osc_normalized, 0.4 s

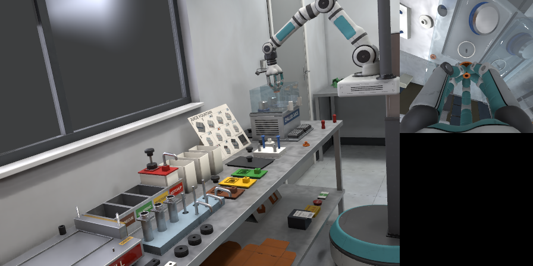R 586 -10 321, -7 -3 -100, -46 -89 6, 10, tips 0 -13 146, 13 -5 146, 8 11 146, -8 10 146, -12 -4 146. Base. Camera -328 2183 616, 56 -80 -21, -83 -54 -14

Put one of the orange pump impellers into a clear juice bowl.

[0.002, -0.004, -0.423, 0.000, 0.000, 0.000, 1.00, 0.000, 0.000, 0.000, 0.000, 0.000, 0.000, 0.000, 0.000, 0.000, 0.000, 0.000, 0.000, 0.000, 0.000, 0.000, 0.000, 0.000, 0.000]
